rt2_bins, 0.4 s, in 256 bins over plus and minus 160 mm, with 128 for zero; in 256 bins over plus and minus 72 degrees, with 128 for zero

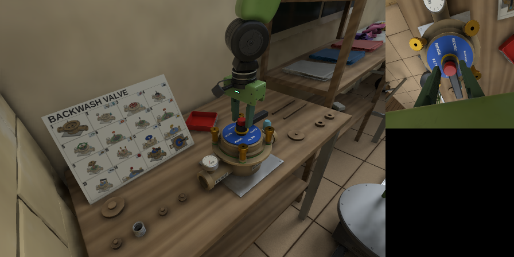R 803 48 172, 0 0 -100, 61 -79 0, 42. Base. Camera 911 567 529, 7 -82 -57, -99 -1 -11

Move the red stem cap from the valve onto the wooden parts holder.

0 128 128 128 128 128 128 227 128 128 128
